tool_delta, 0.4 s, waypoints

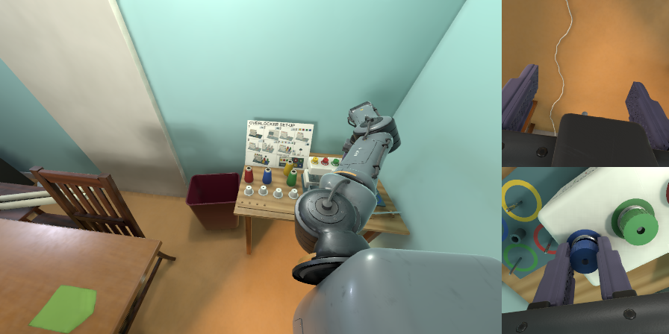R 512 598 663, 0 100 0, -87 0 49, 27. L -302 790 -54, 0 100 0, 7 0 100, 94. Base. Head -86 44. Camera 799, 0 69 72, 100 0 0

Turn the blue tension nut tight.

R500500499500500597510 L500500500 B500500500
